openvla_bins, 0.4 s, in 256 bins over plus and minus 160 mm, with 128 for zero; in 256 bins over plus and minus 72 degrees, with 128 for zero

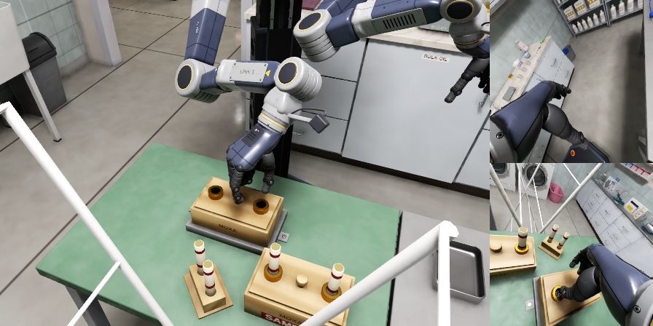R 14 60 744, 3 83 55, -87 30 -40, 28, tips 15 16 125, 15 74 125, 6 43 75, -9 40 66, -21 39 59. L 500 -153 821, -2 77 63, -94 20 -28, 96, tips 15 12 123, 21 -106 124, 4 -106 125, -13 -107 122, -28 -104 102. Base. Camera 682, 1 -75 -66

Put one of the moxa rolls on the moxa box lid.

103 139 101 109 136 127 46 128 132 128 129 125 128 128 128 128 128 128 128 128 128 128 128 128 128 128 128 128 255 128 128 128 128 128 128 128 128 128 128 128 128 128 128 128 128 128 128
